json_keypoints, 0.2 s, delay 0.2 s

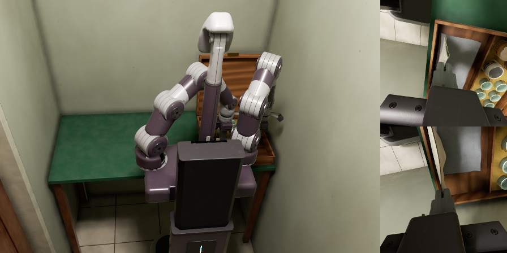R 273 -335 180, 0 1 -100, 100 0 0, 2. L 276 -164 181, 0 0 -100, 100 0 0, 2. Base. Camera -944 212 1350, 74 -13 -66, -12 -99 6
{"right": {"points": [273.2, -335.4, 300.5, 262.3, -334.7, 180.4, 284.5, -334.7, 180.5]}, "left": {"points": [275.6, -163.8, 301.2, 287.0, -163.8, 181.2, 265.0, -163.9, 181.1]}, "base": [0.0, 0.0, 0.000]}

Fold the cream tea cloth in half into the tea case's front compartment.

{"right": {"points": [280.1, -333.6, 278.1, 269.4, -333.4, 158.2, 289.4, -333.4, 158.0]}, "left": {"points": [282.0, -162.0, 279.0, 291.3, -162.4, 159.0, 271.3, -162.5, 159.1]}, "base": [0.0, 0.1, 0.000]}
